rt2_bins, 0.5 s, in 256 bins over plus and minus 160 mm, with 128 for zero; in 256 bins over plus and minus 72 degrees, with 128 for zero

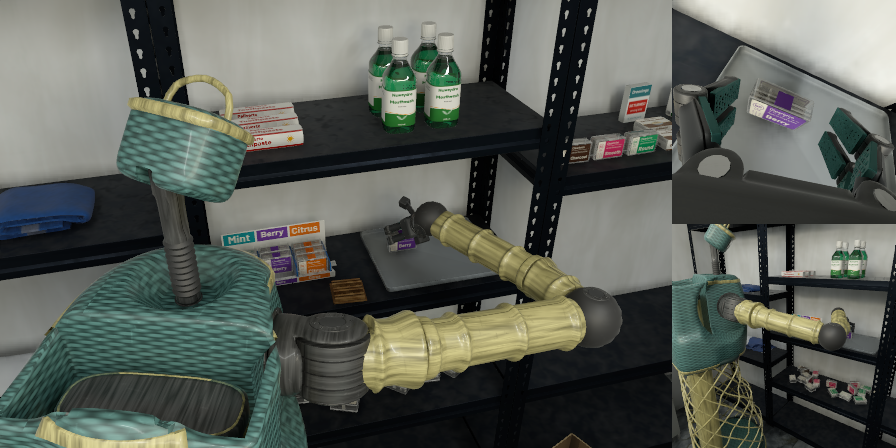R 836 -328 86, 73 27 -63, 42 -90 10, 97. Base. Camera -702 -350 1046, 85 12 -52, 13 -99 -3

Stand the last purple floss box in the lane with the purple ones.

0 136 131 131 85 167 175 146 128 128 128
